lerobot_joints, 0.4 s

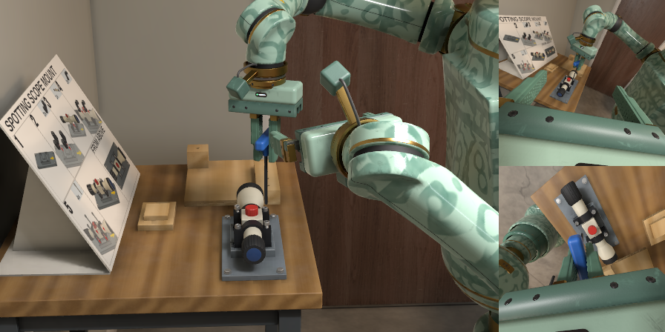R joints 113 17 -96 96 -109 104 -25, 454 -28 180, 1 1 -100, 94 -33 0, 15. L joints 20 63 18 113 -68 90 -67, 396 285 327, 19 -96 -18, -97 -21 10, 110. Torso joints 319. Base. Camera 510 1241 666, -2 -93 -37, -100 3 -1
{"right_j1.pos": 113.3, "right_j2.pos": 17.0, "right_j3.pos": -96.4, "right_j4.pos": 96.3, "right_j5.pos": -108.5, "right_j6.pos": 104.4, "right_j7.pos": -25.3, "right_grip.pos": 13, "left_j1.pos": 20.2, "left_j2.pos": 63.2, "left_j3.pos": 18.1, "left_j4.pos": 113.3, "left_j5.pos": -68.3, "left_j6.pos": 89.8, "left_j7.pos": -66.9, "left_grip.pos": 100, "t1.pos": 318.9, "forward.pos": 0.0, "left.pos": 0.0, "turn_left.pos": 0.0}

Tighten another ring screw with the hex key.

{"right_j1.pos": 115.7, "right_j2.pos": 13.9, "right_j3.pos": -99.4, "right_j4.pos": 93.6, "right_j5.pos": -103.5, "right_j6.pos": 100.6, "right_j7.pos": -74.7, "right_grip.pos": 0, "left_j1.pos": 20.2, "left_j2.pos": 63.2, "left_j3.pos": 18.2, "left_j4.pos": 113.3, "left_j5.pos": -68.3, "left_j6.pos": 89.8, "left_j7.pos": -66.9, "left_grip.pos": 100, "t1.pos": 318.9, "forward.pos": 0.0, "left.pos": 0.0, "turn_left.pos": 0.0}
